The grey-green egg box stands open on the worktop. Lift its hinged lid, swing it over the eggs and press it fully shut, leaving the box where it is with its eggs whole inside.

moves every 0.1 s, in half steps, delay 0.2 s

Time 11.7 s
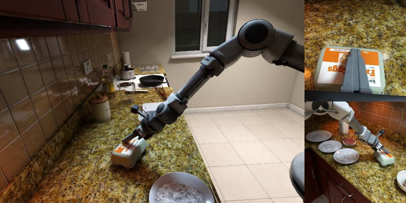C522 R463606399429564529538500592000e573509382

hold
hold
R502478499
R507452496500500500540
R519426492500500500540
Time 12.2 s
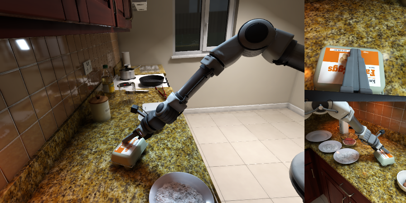C522 R463605399429565529538500592000e573508381

R532414487500500500540
R545412482500500500540
R554420477500500500540
R548438480500500500532
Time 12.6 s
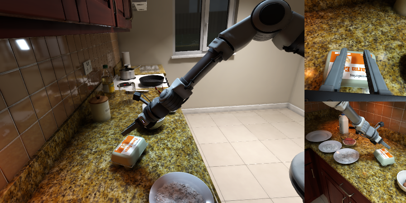C522 R469589397429564529538500592048e580494377

R537458484
R519482492
R506496499
hold
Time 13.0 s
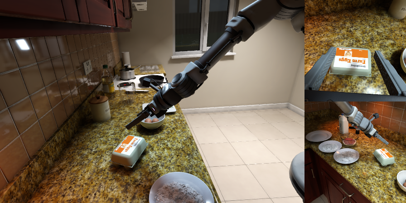C522 R477580393429564529538500592080e588484374

R500500500
hold
hold
hold
